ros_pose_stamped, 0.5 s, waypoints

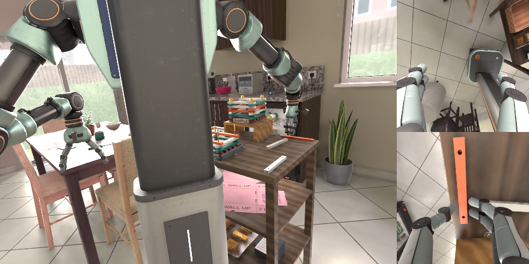R 369 -708 39, 0 1 -100, -48 88 1, 21, tips 0 -20 146, 12 19 147, -12 18 146. L 259 299 102, 0 0 -100, 0 -100 0, 126, tips 0 75 145, 12 -74 147, -12 -74 147. Base. Camera -593 58 385, 94 -24 -26, -27 -96 -9
right_pose: {position: {x: 0.3691, y: -0.7076, z: 0.0386}, orientation: {x: -0.248, y: 0.969, z: 0.004, w: 0.000}}
right_gripper: {position: 0.0214}
right_thumb: {thumb_x: 0.0000, thumb_y: -0.0201, thumb_z: 0.1459}
right_index: {index_x: 0.0115, index_y: 0.0185, index_z: 0.1468}
right_middle: {middle_x: -0.0115, middle_y: 0.0183, middle_z: 0.1464}
left_pose: {position: {x: 0.2589, y: 0.2989, z: 0.1019}, orientation: {x: -1.000, y: -0.001, z: 0.001, w: 0.001}}
left_gripper: {position: 0.1261}
left_thumb: {thumb_x: 0.0000, thumb_y: 0.0751, thumb_z: 0.1454}
left_index: {index_x: 0.0115, index_y: -0.0741, index_z: 0.1465}
left_middle: {middle_x: -0.0115, middle_y: -0.0741, middle_z: 0.1465}
base: {forward: 0.0000, left: 0.0000, turn_left: 0.000}

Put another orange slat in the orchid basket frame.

right_pose: {position: {x: 0.3688, y: -0.7078, z: 0.0170}, orientation: {x: -0.248, y: 0.969, z: 0.003, w: 0.001}}
right_gripper: {position: 0.0004}
right_thumb: {thumb_x: 0.0000, thumb_y: -0.0136, thumb_z: 0.1459}
right_index: {index_x: 0.0115, index_y: 0.0126, index_z: 0.1468}
right_middle: {middle_x: -0.0115, middle_y: 0.0143, middle_z: 0.1464}
left_pose: {position: {x: 0.2589, y: 0.2990, z: 0.1016}, orientation: {x: -1.000, y: -0.001, z: 0.001, w: 0.001}}
base: {forward: 0.0001, left: 0.0001, turn_left: 0.000}
